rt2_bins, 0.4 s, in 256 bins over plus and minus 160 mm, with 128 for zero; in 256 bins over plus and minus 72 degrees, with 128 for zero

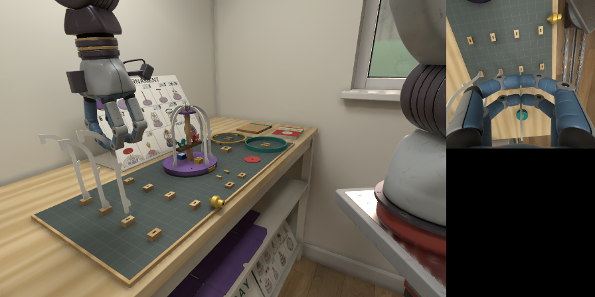R 806 -117 968, -4 -4 -100, -74 67 0, 0, tips 18 -7 129, 18 4 129, -18 7 130, -18 -7 130. Base. Camera 641 311 1105, -4 -94 -33, -100 5 -2

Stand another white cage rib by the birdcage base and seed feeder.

0 106 87 144 129 127 62 255 128 126 129 128 130 130 128 130 129 128 126 129 128 128 128
